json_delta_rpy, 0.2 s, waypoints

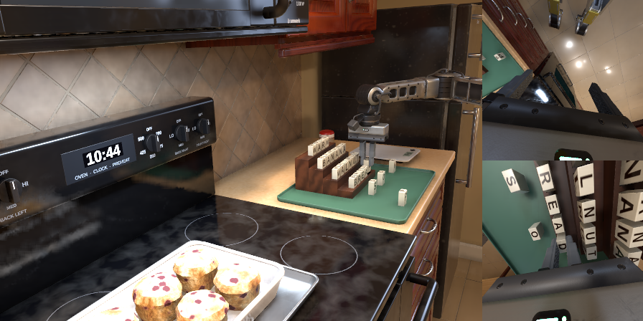R 334 -496 65, 0 0 -100, 66 -75 0, 15. L 280 -12 276, 0 0 -100, 0 100 0, 110. Camera 1006 612 470, -22 -93 -29, -97 25 -6

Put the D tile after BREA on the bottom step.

{"right": {"position": {"x": -0.1, "y": 0.0, "z": -6.4}, "grip": 0.00}, "left": {"position": {"x": -0.1, "y": 0.3, "z": 0.0}, "rotation": {"roll": 0.0, "pitch": 0.0, "yaw": 0.1}}}
